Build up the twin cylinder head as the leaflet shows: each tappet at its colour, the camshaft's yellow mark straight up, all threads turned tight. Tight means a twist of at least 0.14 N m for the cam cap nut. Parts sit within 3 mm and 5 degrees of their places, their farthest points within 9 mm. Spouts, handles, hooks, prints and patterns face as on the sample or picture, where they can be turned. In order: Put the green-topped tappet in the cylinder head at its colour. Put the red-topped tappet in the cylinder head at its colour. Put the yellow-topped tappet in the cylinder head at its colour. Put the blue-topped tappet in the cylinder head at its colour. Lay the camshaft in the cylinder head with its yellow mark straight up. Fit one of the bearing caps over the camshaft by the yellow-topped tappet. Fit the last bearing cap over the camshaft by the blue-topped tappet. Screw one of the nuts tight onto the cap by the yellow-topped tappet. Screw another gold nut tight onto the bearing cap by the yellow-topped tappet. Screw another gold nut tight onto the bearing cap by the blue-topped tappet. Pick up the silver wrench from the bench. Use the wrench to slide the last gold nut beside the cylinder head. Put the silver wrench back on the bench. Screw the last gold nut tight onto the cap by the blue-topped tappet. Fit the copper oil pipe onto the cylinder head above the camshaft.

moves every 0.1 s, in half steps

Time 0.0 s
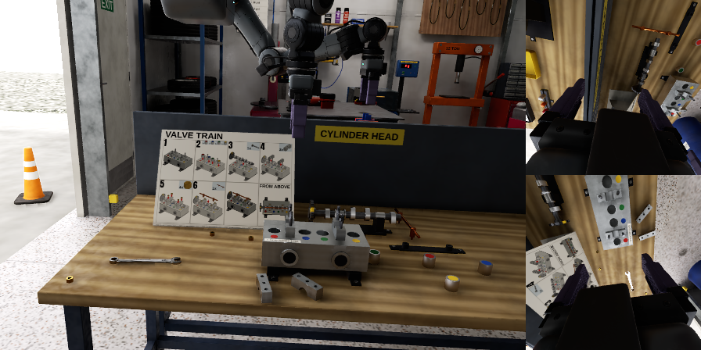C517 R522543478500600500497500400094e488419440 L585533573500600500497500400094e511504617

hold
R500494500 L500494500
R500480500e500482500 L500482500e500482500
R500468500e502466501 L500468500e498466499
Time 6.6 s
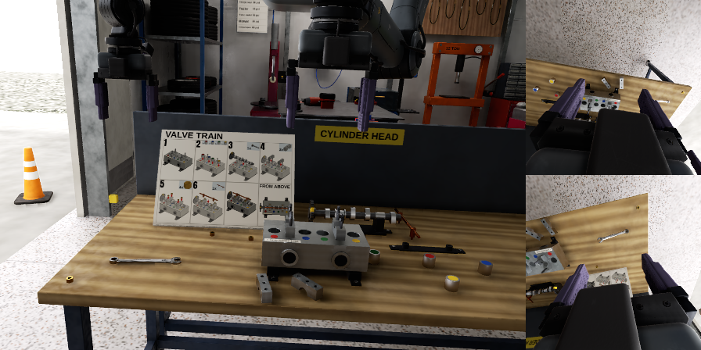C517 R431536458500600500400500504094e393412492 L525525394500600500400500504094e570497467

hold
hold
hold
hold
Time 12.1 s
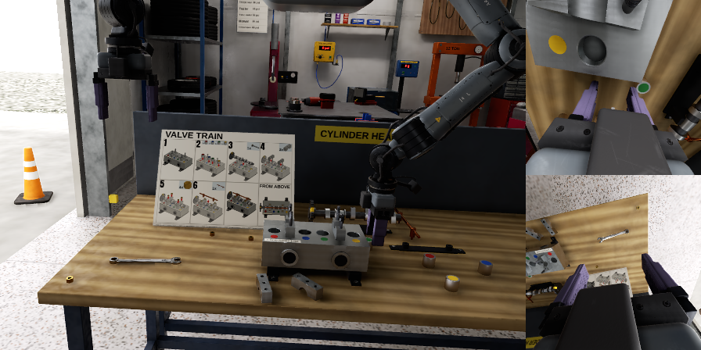C517 R431536458500600500400500504094e393412492 L576610484500600500503500600051e641494484

L503498568
L502514560498500498500
L502518540
L501514518
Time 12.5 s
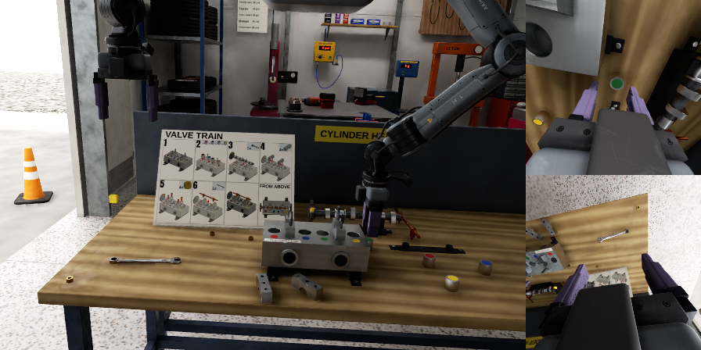C517 R431536458500600500400500504094e393412492 L577612497500600500503500600051e642496489

L500508504
L500502502
hold
hold
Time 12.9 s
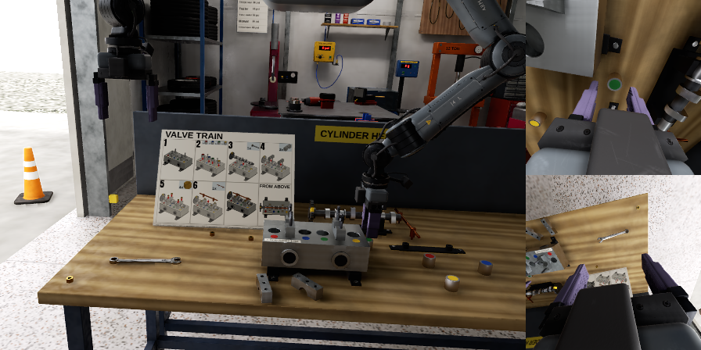C517 R431536458500600500400500504094e393412492 L577613497500600500503500600051e642496489

L498506500
L498514502
L496522504e484510495
L496530502
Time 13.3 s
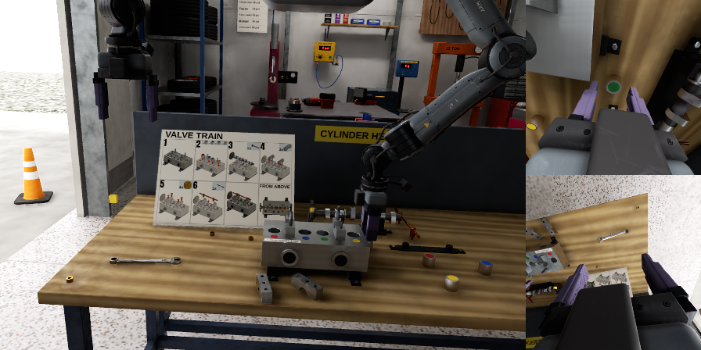C517 R431536458500600500400500504094e393412492 L576615498500600500503500600051e640498488

L496532500500500502500
L498528504
L500518502
L498508498
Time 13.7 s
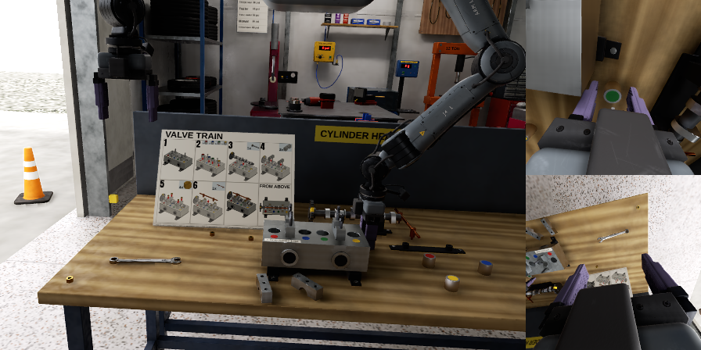C517 R431536458500600500400500504094e393412492 L576622498499600500503500600051e636500489

hold
L502500500
hold
hold
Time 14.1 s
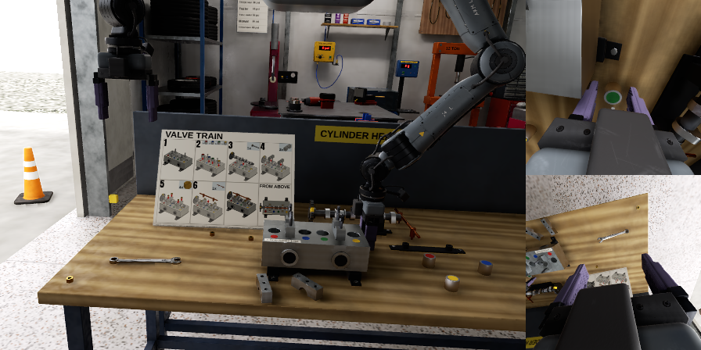C517 R431536458500600500400500504094e393412492 L576622498499600500503500600051e636500489

L500500500500500500460
L500500500500500500460
L500500500500500500460
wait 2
L500500500500500500460
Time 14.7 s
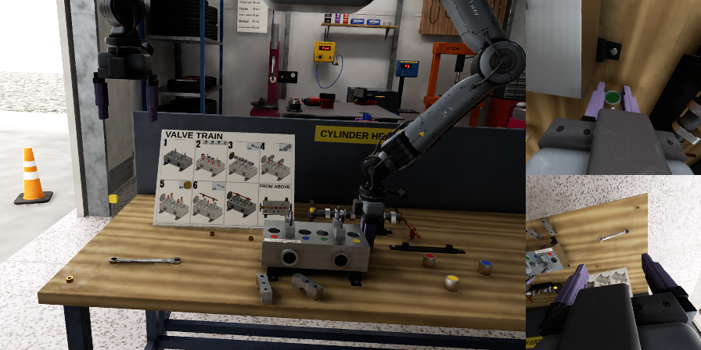C517 R431536458500600500400500504094e393412492 L576622498499600500503500600029e636500489

L500500500500500500471
hold
hold
L500492500
L500480500
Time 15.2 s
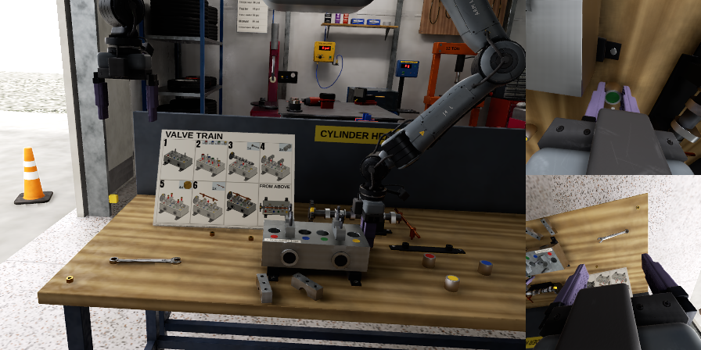C517 R431536458500600500400500504094e393412492 L576621498499600500503500600029e636500489

L498456496
L492432494
L486414491
L479404487e526478491
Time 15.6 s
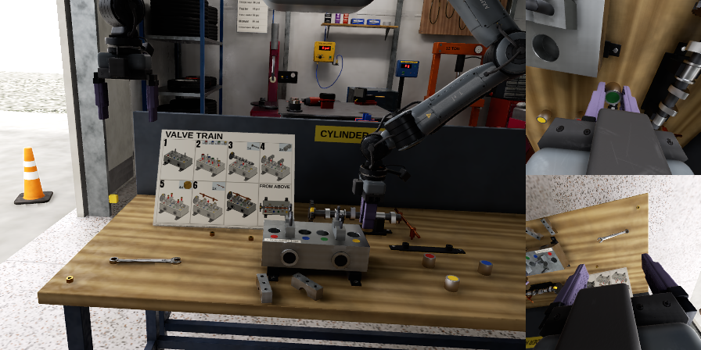C517 R431536458500600500400500504094e393412492 L573605497499600500503500600029e643495488

L467402479502500498500e510490492
L457406470e490506496
L442416464
L434432457
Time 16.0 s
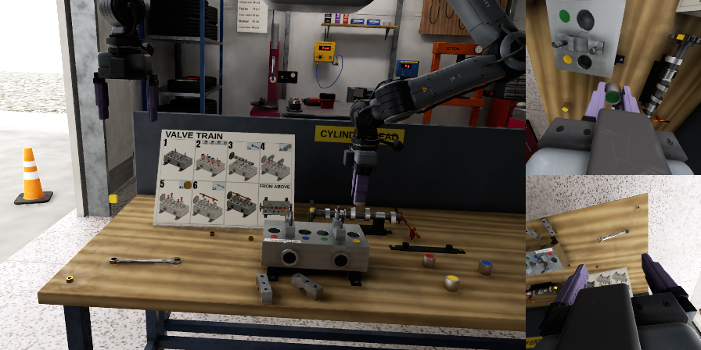C517 R431536458500600500400500504094e393412492 L563585490500600500503500600029e641496487

L424456449
L418480445e400532450
L420514449e409514440
L430542453e428508459
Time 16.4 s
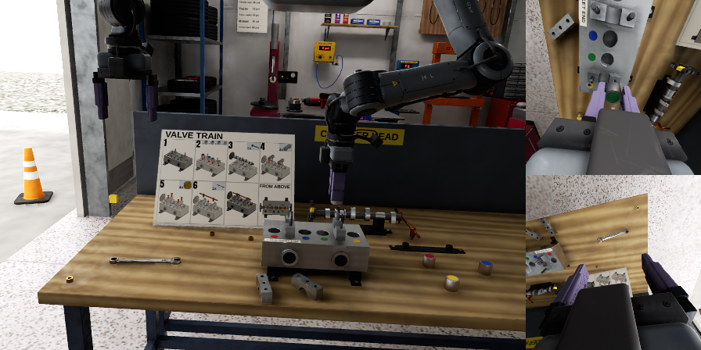C517 R430536458500600500400500504094e393412492 L546584478501600500503500600029e622502478

L451564468e454512490
L469572483e474510503
L488558492
L496536496
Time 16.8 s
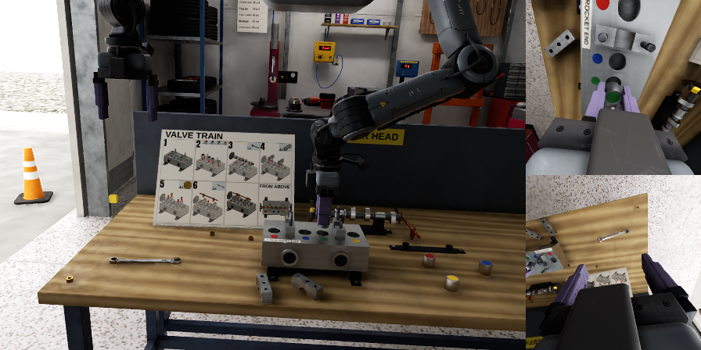C517 R431536458500600500400500504094e393412492 L540597474501600501503499600029e614504477

L500518500
hold
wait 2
L500500500
hold
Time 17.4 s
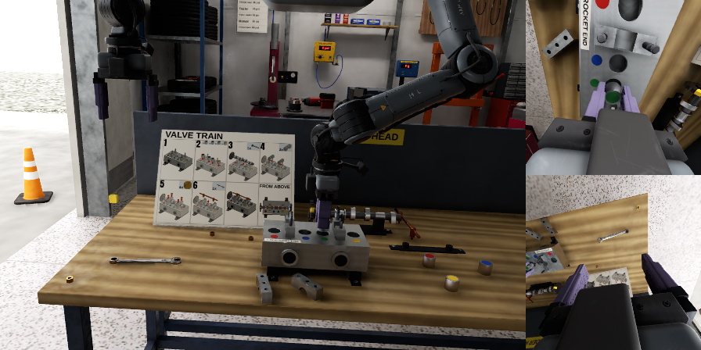C517 R431536458500600500400500504094e393412492 L540598474500600501503499600029e614504477

L502502500
L502502502
L502504502498500500500
L502506502
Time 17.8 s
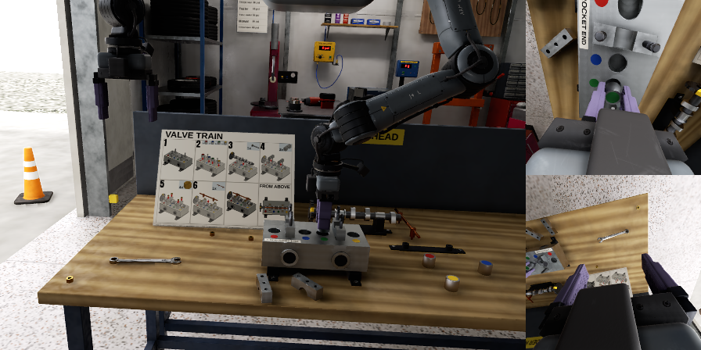C517 R431536458500600500400500504094e393412492 L541599475500600500503500600029e614504477

L502510500
L502516498
L500520500
L502522500
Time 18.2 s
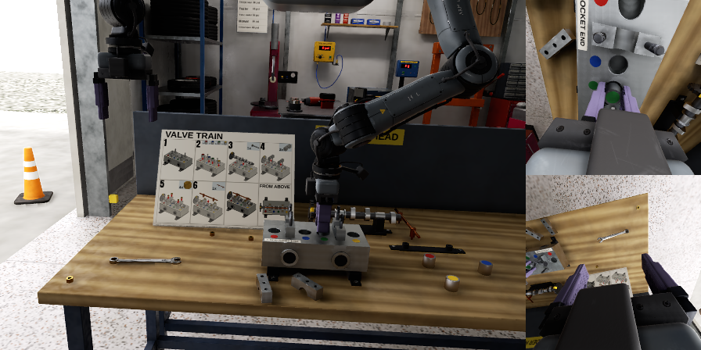C517 R431536458500600500400500504094e393412492 L540601475500600499503501600029e614504477

L504524500
L510518500
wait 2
L508508500
L506506500
L504498500
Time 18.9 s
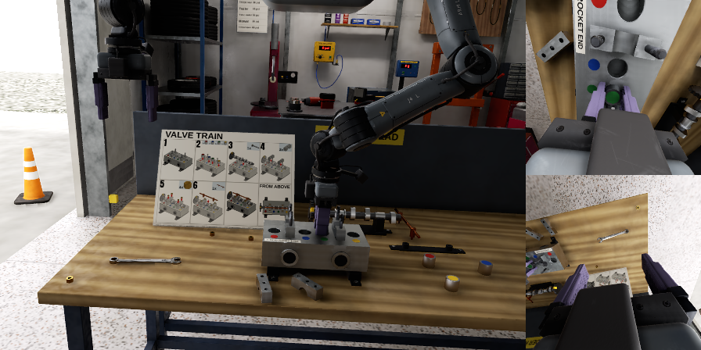C517 R430536458500600500400500504094e393412492 L540603475499600500504500600029e614504477

L502492502
L502484506500498500500
L501482516500500506500
L499490530500500512500
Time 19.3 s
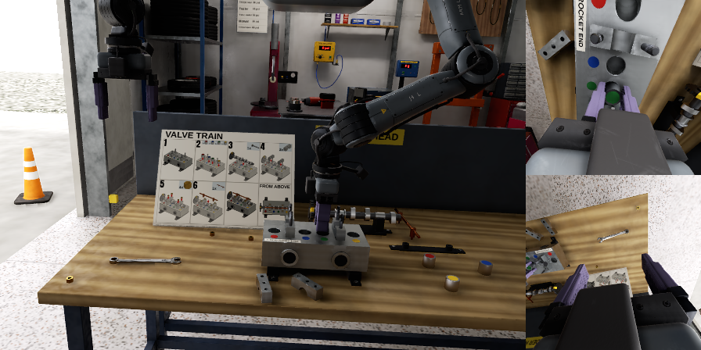C517 R431536458500600500400500504094e393412492 L540600476498600500503500600029e615504478

L499496536501500516500
L501500534501502516500
L501500528500502512500
L499500518500500508500
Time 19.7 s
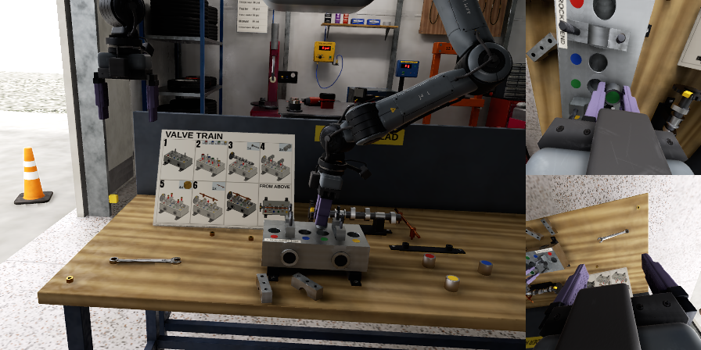C517 R431536458500600500400500504094e393412492 L540600483487599500504500600029e623503480

L498500510
hold
hold
hold
L500502500
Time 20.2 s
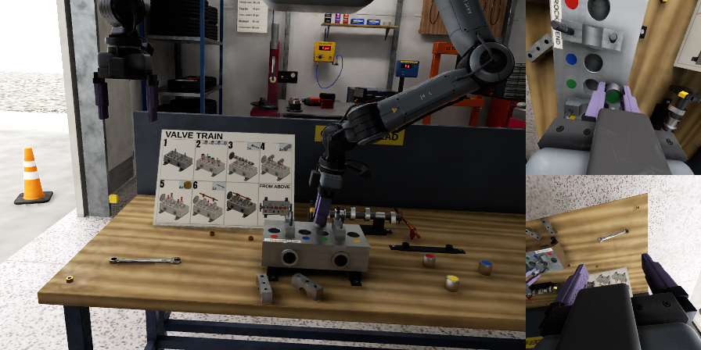C517 R431536458500600500400500504094e393412492 L540600485486599500504500600029e624502480

L500504500
L500506500
L500506500
hold
L500504500500500500517
hold
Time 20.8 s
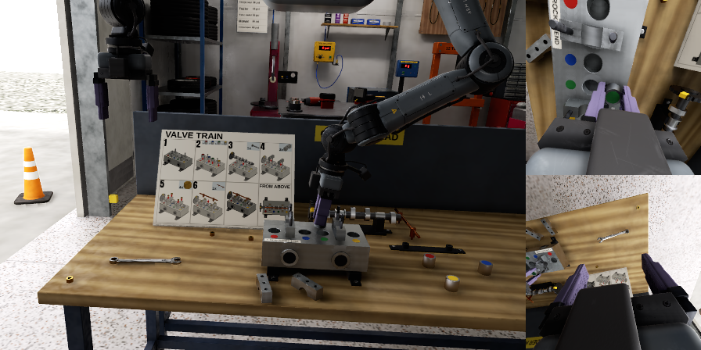C517 R431536458500600500400500504094e393412492 L540601485486599501504500600029e624503480

hold
hold
hold
L500502500
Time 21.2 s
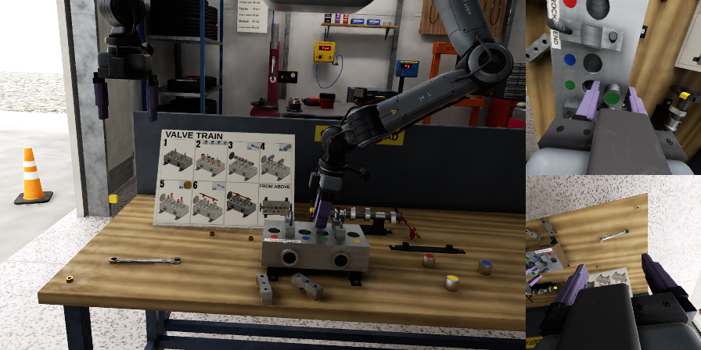C517 R431536458500600500400500504094e393412492 L540601485486599501504500600046e623503480

hold
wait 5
L502498500500500496500
L502494500500500492500
L502492500499498486500
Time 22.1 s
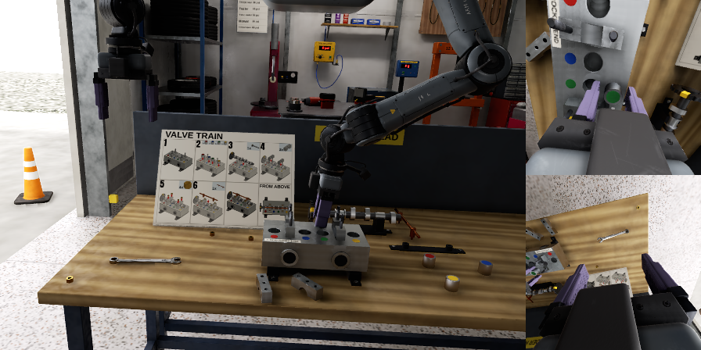C517 R431536458500600500400500504094e393412492 L540601485488599500504500600046e622503480

L506490500499498482500
L504492500499500486500
L504494500500500490500
hold
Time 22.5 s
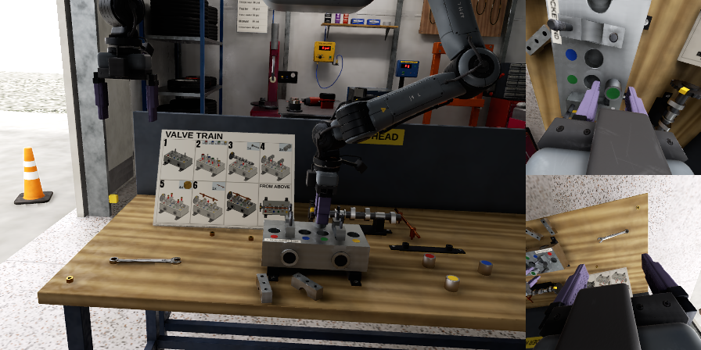C517 R431536458500600500400500504094e393412492 L541599485499600500503500600046e618506482

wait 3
L500500500500500500460
L500500500500500500460
L500500500500500500460
hold
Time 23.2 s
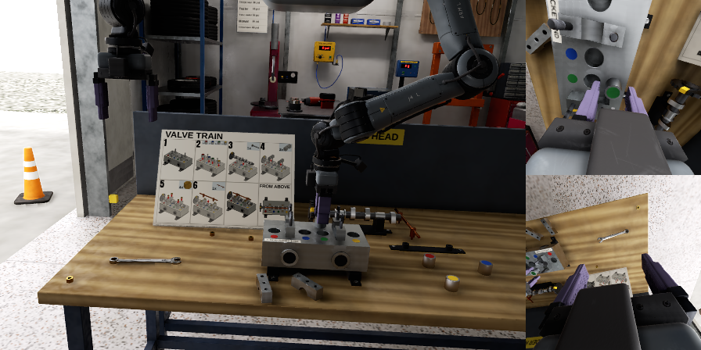C517 R431536458500600500400500504094e393412492 L541599485499600500503500600042e617506482

L500500500500500500460
L500500500500500500471
hold
L500498498
L500494494
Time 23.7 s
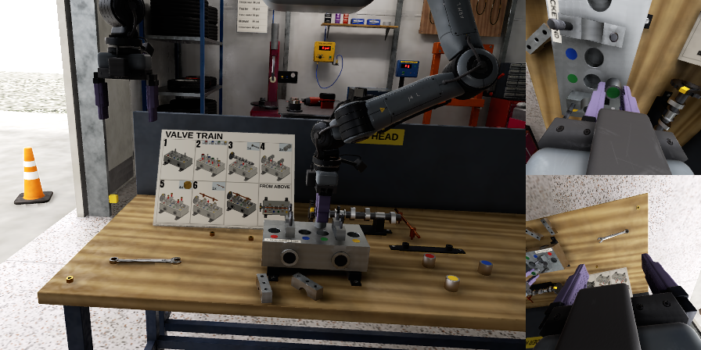C517 R431536458500600500400500504094e393412492 L541599485499600500503500600029e617506482

L499490484e496498490
L501490474500500498500e493496486
L501494466
L501498466
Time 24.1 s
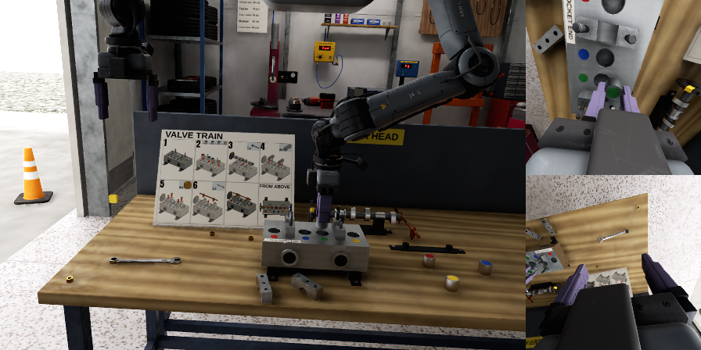C517 R431536458500600500400500504094e393412492 L541597479500600500503500600029e616505480

L501498470
L501498480
L500500490
hold
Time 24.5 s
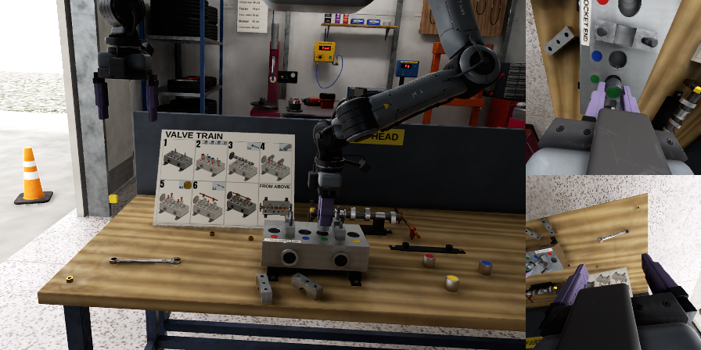C517 R431536458500600500400500504094e393412492 L542597475500600500503500600029e616504478

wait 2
L500500500
L500502500
L500508500
L500514500
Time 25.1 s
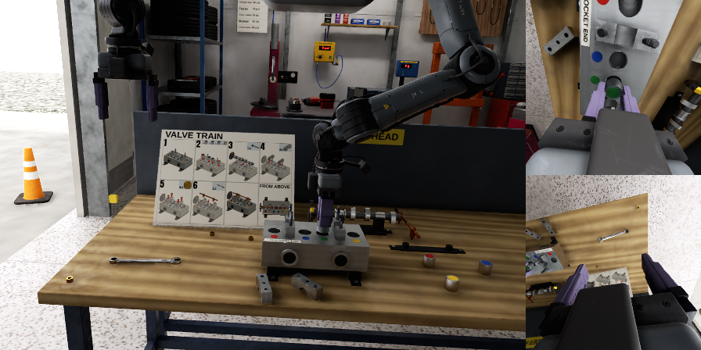C517 R431536458500600500400500504094e393412492 L541598475500600500503500600029e616505478

L500520500502500500500
L500524500
L500520500
L500514500
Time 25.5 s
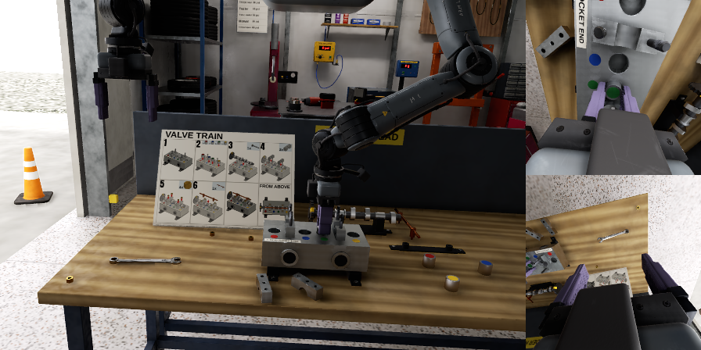C517 R431536458500600500400500504094e393412492 L541603475500600501503499600029e614505478

hold
hold
L500500500500500500522
hold
hold
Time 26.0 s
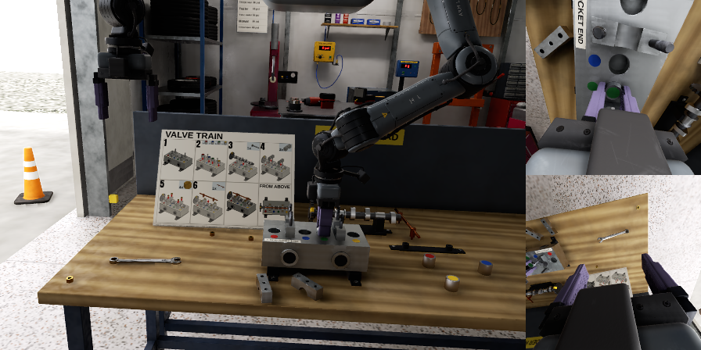C517 R431536458500600500400500504094e393412492 L541603475500600501503499600029e614505478

hold
hold
hold
hold
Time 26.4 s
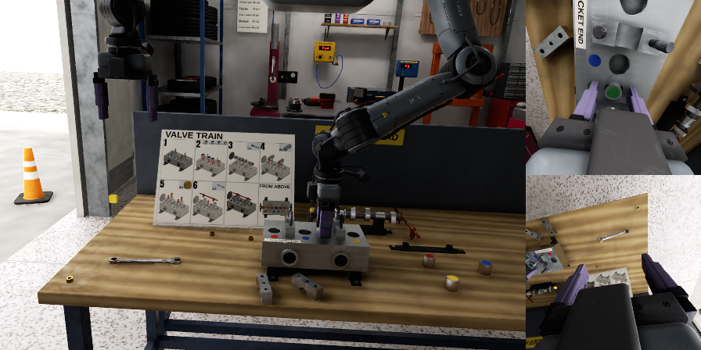C517 R431536458500600500400500504094e393412492 L541603475500600501503499600051e614505478

L500490502
L502476502
L506452500
L516430499
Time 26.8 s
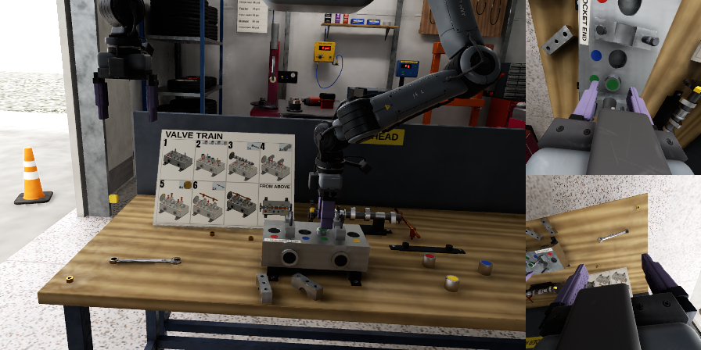C517 R431536458500600500400500504094e393412492 L542595475500600501503499600051e616505479

L540426500
L566436501e560478504
L588462502
L602486502
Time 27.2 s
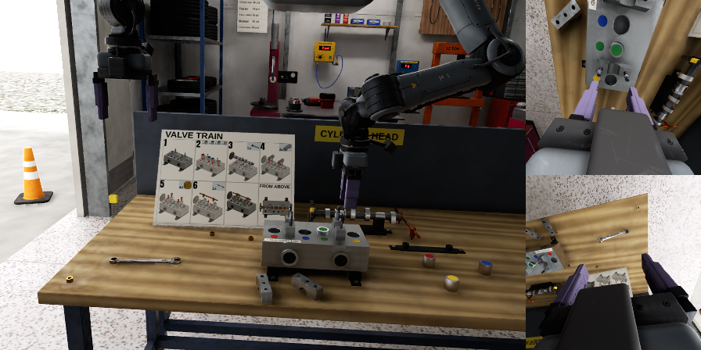C517 R431536458500600500400500504094e393412492 L558584475500600500503500600051e629500480

L608508506
L608522506
L604532506
L602538504
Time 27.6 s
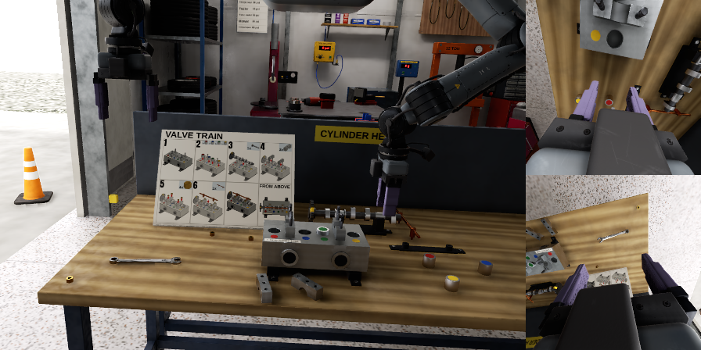C517 R431536458500600500400500504094e393412492 L581589476500600501503499600051e649489487

L600546504
L596552504e541462520
L588560504e527476515
L578566501e513492513
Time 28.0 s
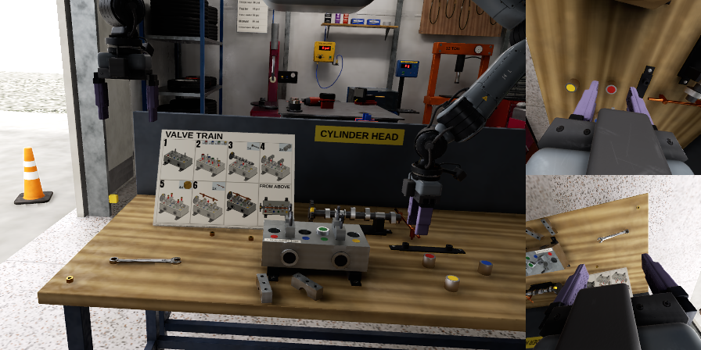C517 R431536458500600500400500504094e393412492 L602602477500600501503499600051e659481492

L560564504e500504510
L542556502
L522538501
L508520500
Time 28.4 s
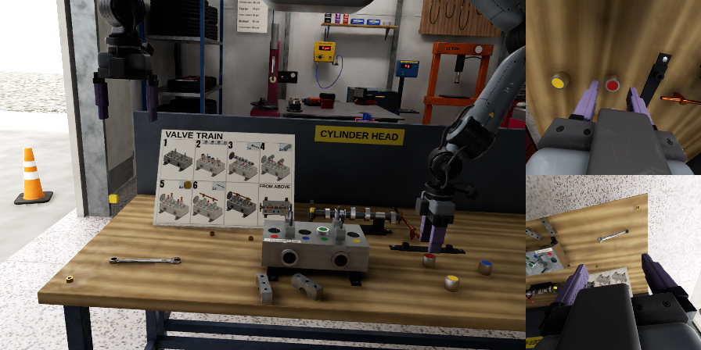C517 R431536458500600500400500504094e393412492 L610612477500600501503499600051e657483493

hold
hold
L500500500
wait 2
L500504500
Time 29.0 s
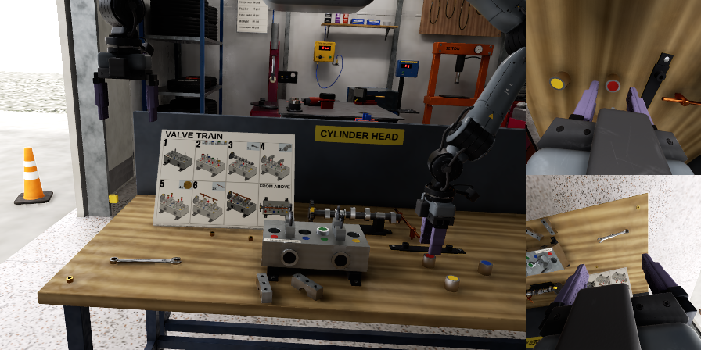C517 R431536458500600500400500504094e393412492 L610613477500600501503499600051e657484493

L502512500498502500500
L504522502
L506528502
L504526500
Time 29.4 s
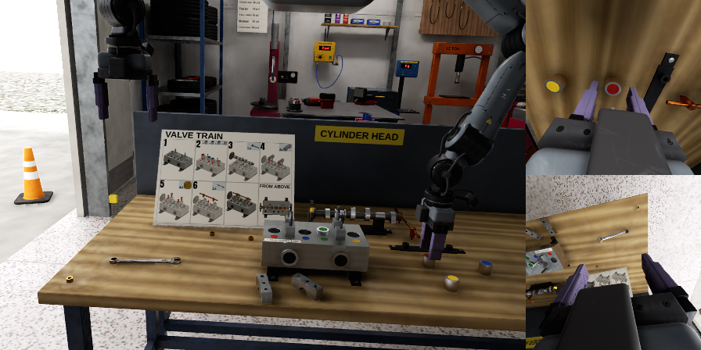C517 R431536458500600500400500504094e393412492 L611617477500600500504500600051e655486494

L500520500
hold
hold
L500500500
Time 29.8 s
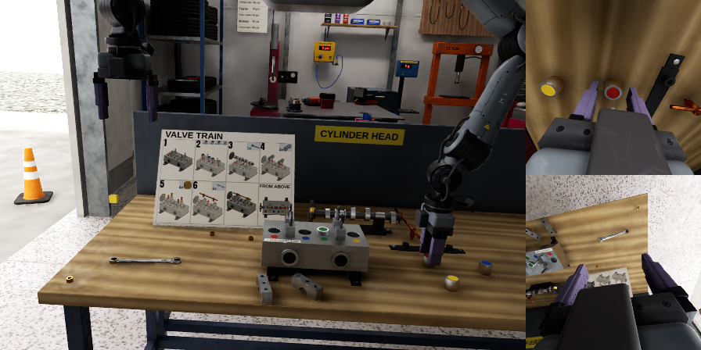C517 R431536458500600500400500504094e393412492 L611620477500600500504500600051e654488493

hold
L500500500500500500460
L500500500500500500460
L500500500500500500460
hold
L500500500500500500464
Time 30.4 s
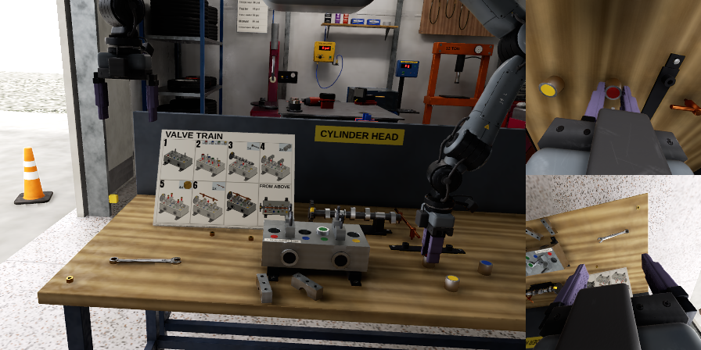C517 R431536458500600500400500504094e393412492 L611620477500600500504500600029e653488493

hold
L500498500
L498492500
L494482500
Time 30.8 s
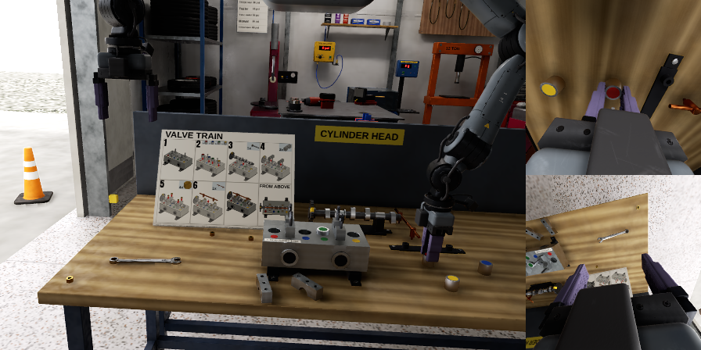C517 R431536458500600500400500504094e393412492 L611619477500600500504500600028e654487494

L482464499
L468444499
L448432498
L432428499
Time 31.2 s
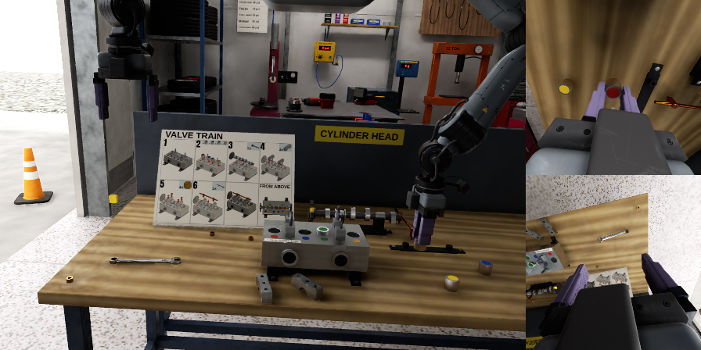C517 R431536458500600500400500504094e393412492 L602606477500600500504500600028e657484493

L420428497
L414432498e481512477
L410438498
L406442498
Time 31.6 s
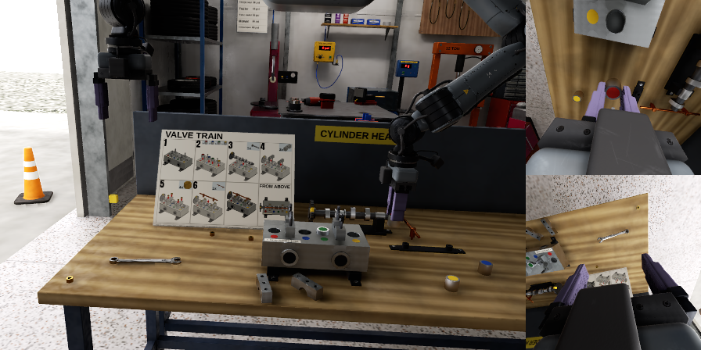C517 R431536458500600500400500504094e393412492 L585593477500600500504500600028e653486489

L404446498
L404450498
L402454498
L398458498500498500500e398542450
